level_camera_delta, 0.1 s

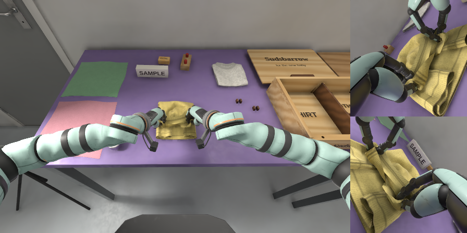R 62 496 340, -13 97 23, -47 -26 84, 0, tips 12 38 102, 23 44 104, 2 45 104. L -53 496 332, 12 97 23, -46 26 -85, 0, tips 13 -38 102, 19 -47 105, 4 -45 104. Base. Head 0 45. Camera 517, 0 81 59, 100 0 0

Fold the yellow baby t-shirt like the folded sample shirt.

R500501502500500500500t504519490i493487494m502492496 L500501502t502482491i497515493m500507496 B500500500 E500500
